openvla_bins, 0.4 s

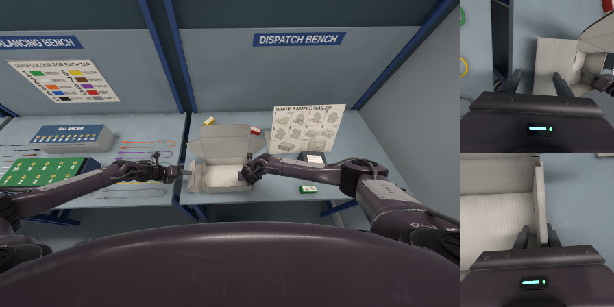R 103 121 834, 9 18 98, 99 -10 -8, 34. L -236 110 786, 53 17 83, 82 -33 -46, 67. Base. Camera 792, 0 -53 -85

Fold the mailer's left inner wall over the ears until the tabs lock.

128 128 127 128 128 128 79 182 120 118 137 104 135 135 128 128 128
